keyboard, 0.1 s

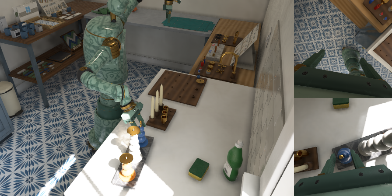R -26 825 886, 45 87 -21, -40 -1 -91, 46. L 177 632 1982, 1 100 0, 3 0 -100, 110. Base. Camera 945, 0 59 81, 100 -1 0

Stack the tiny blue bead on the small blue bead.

R> a8 r6 w3
